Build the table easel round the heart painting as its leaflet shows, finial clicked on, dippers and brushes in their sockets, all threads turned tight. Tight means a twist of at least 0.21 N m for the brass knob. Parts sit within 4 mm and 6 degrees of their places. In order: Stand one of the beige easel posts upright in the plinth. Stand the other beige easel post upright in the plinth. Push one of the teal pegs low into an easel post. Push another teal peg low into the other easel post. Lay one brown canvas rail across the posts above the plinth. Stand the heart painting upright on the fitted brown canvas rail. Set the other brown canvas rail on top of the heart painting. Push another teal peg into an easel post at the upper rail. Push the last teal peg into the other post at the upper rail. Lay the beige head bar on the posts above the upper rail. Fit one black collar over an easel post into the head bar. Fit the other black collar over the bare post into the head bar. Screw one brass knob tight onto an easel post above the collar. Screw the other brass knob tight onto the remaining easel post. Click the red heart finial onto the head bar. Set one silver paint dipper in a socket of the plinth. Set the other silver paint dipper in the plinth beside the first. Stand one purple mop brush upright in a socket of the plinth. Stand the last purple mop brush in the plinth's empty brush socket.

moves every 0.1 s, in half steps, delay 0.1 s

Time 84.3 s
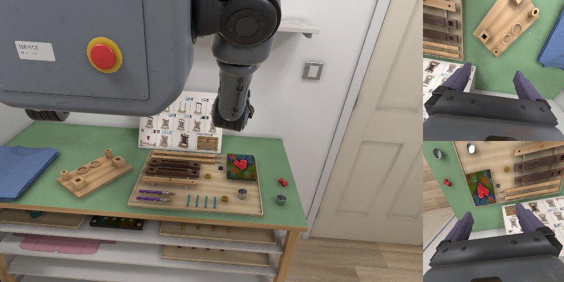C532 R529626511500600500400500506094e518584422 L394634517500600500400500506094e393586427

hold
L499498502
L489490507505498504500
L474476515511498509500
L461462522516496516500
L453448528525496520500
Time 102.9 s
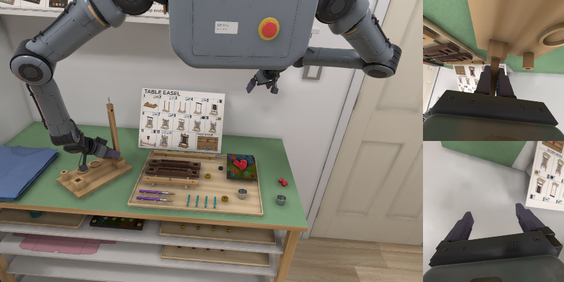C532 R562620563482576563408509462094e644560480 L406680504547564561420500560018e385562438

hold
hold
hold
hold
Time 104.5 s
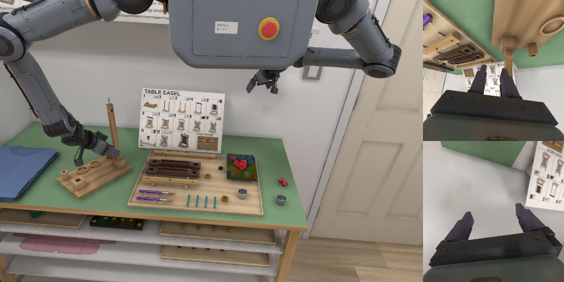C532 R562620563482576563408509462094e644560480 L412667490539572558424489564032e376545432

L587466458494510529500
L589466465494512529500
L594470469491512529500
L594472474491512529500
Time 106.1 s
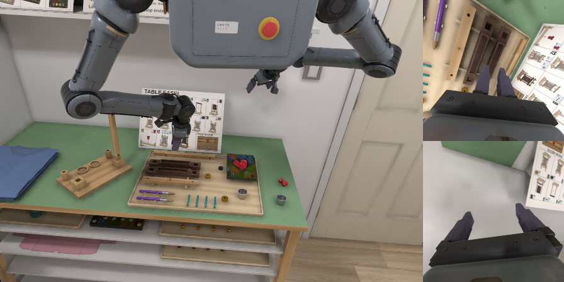C532 R562620563482576563408509462094e644560480 L469668504478595520486476596021e411587438

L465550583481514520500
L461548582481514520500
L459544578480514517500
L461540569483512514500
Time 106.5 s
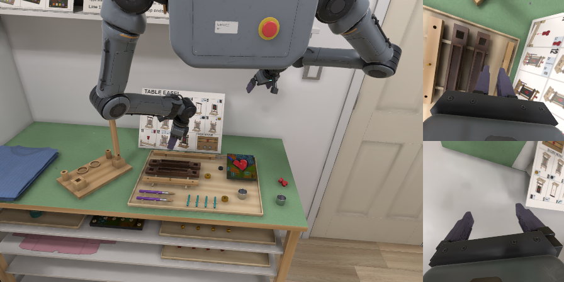C532 R562620563482576563408509462094e644560480 L461679522465593508500491600021e427593451

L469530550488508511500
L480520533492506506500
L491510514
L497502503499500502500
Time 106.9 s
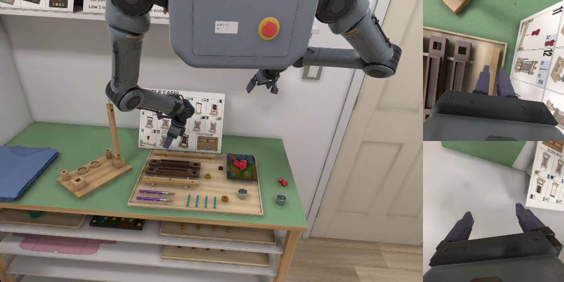C532 R562620563482576563408509462094e644560480 L456685532458591502506500600021e435592465

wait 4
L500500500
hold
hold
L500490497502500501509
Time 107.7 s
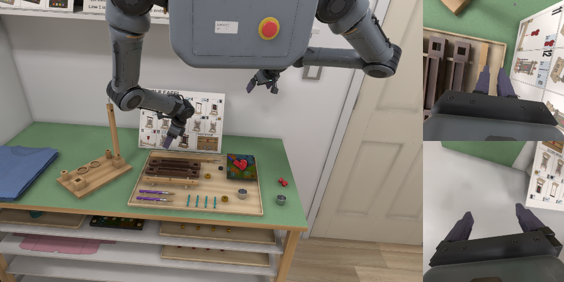C532 R562620563482576563408509462094e644560480 L455685532458591502506501600021e435592465

L498482490
L492488472500498500500
L488498461
L490510468
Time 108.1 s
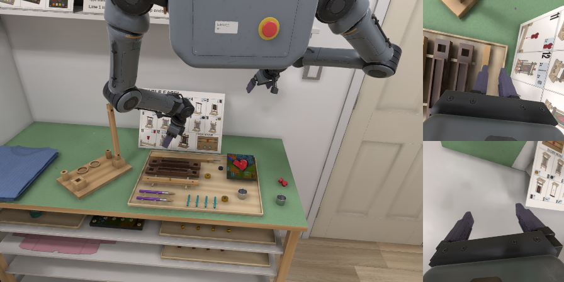C532 R562620563482576563408509462094e644560480 L455683529458591502505500600030e433592462

L496516486
L498512496500498500500
hold
hold
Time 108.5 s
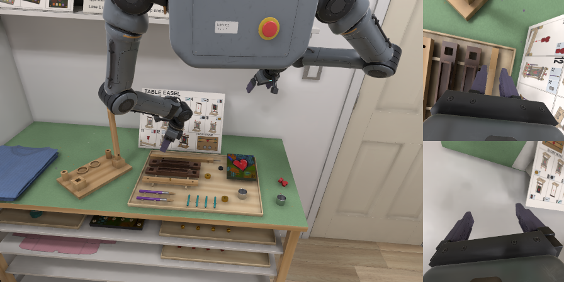C532 R562620563482576563408509462094e644560480 L453685525458591502504500600030e431593459

hold
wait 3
L501510498
L503522500
L502532501
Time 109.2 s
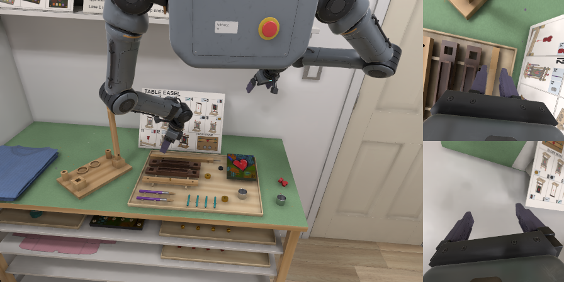C532 R561620563482576563408509462094e644560480 L453687525458591502504500600030e431593460

L502536501501500498500e516502508
L502534501e516504506
L501530498
L500522500
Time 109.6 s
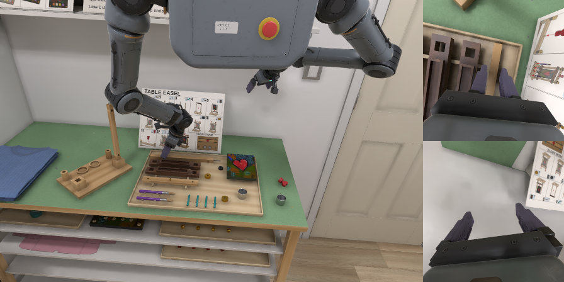C532 R562620563482576563408509462094e644560480 L454694525458591502504500600030e435593462

L500518500
L500510500
hold
L500500500
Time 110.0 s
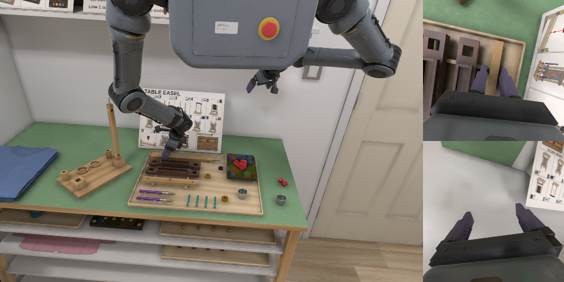C532 R562620563482576563408509462094e644560480 L454698525458591502504500600030e437593464

L498500499500500500470
L500500500
hold
hold
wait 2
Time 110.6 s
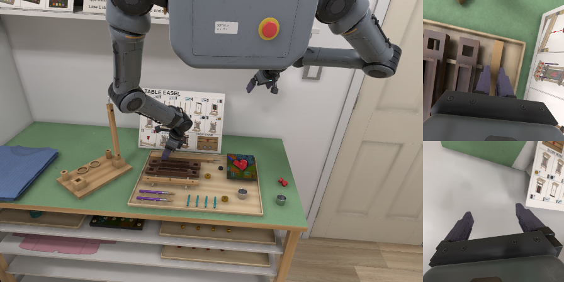C532 R562620563482576563408509462094e644560480 L454698525458591502504500600018e437593464

hold
hold
L500484500
L503466497
L507448485
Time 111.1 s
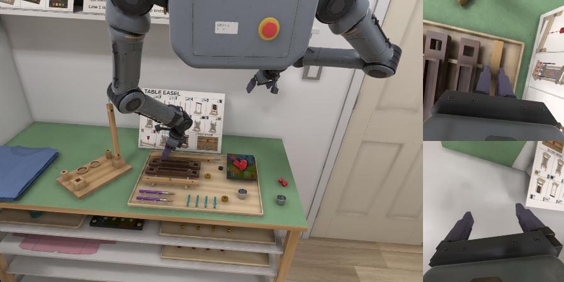C532 R562620563482576563408509462094e644560480 L454695525458591502504499600018e436593463

L517436470
L526432454
L534432440
L539440434
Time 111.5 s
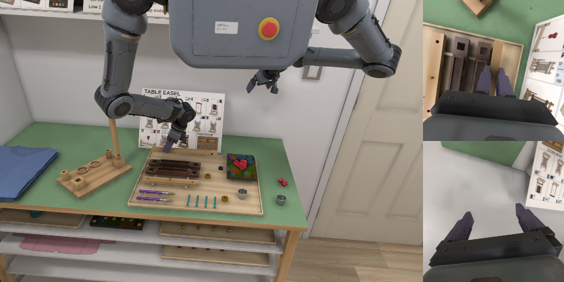C532 R562620563482576563408509462094e644560480 L458681517458591503504499600018e430594454

L538450435
L529464449
L520478467
L510490485
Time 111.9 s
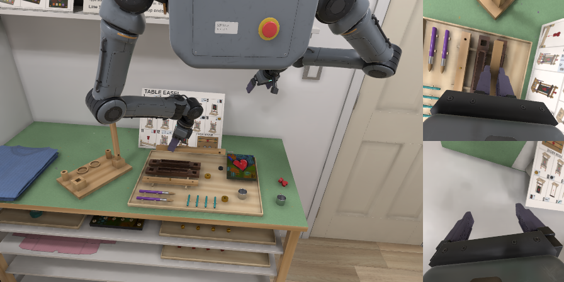C532 R562620563482576563408509462094e644560480 L466671504458591502504499600018e426594445

hold
hold
B499501500
B495504497
B486510492
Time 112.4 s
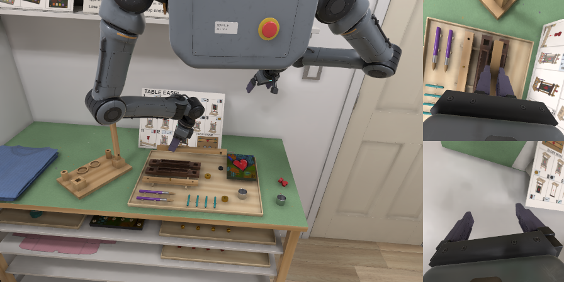C532 R561619563482576563408509462094e644560480 L466670503458591502504500600018e426594444

B476517486
B467524481
B460530477
B455534475
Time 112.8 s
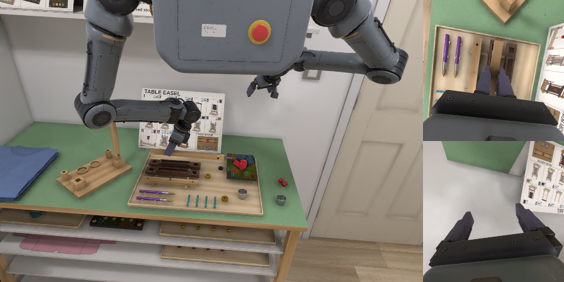C532 R560619548485576563406509466094e639560464 L462670493458591504509500600018e420594437

B451536473
B450537471
B451536471
B454534474
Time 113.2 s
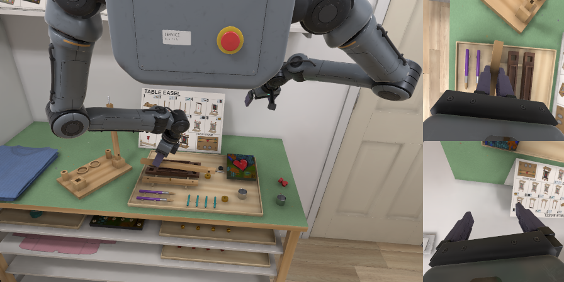C532 R556620520490576564404509475094e627560431 L453670474459591508518500598018e407594423

B458531477
B465526480
B473520484
B482513489
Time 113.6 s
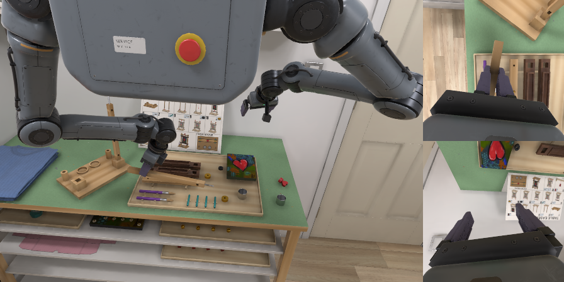C532 R550620498495576565402509481094e615560403 L444670459459591511525500597018e394594411

B491506495
hold
hold
hold
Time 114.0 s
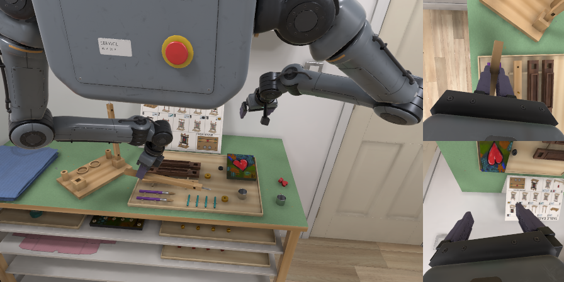C532 R549620494496576565402509483094e611560396 L443670457460591511526500597018e390594408

hold
L500496497503498497500
L498494493508494494500
L492490491515492489500
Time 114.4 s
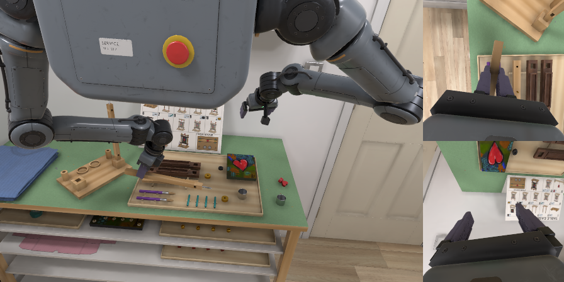C532 R549620495496576565402509483094e611560396 L443670457461591512524497597018e390593408

L485486490520488483500
L474486494522486479500
L467488496522484477500
L460486501520484475500
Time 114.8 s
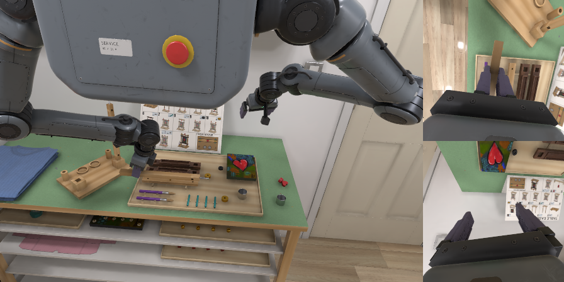C532 R549620494496576565402509483094e611560396 L439667455471593523513480597018e378588408

L456486503520484475500
L455488504520484475500
L452490507520486473500
L452492507520486473500
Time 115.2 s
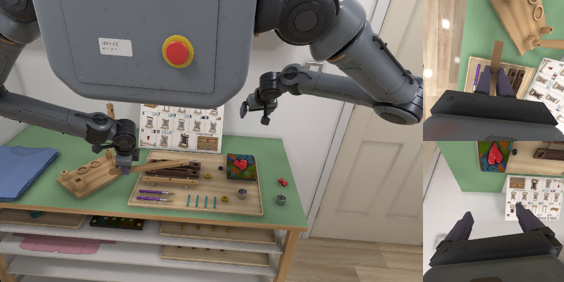C532 R549620495496576565402509483094e611560396 L429664456486592535496464593018e361575411

L450492507517484473500
L450490510516486472500
L450490510516486472500
L450492510514486470500
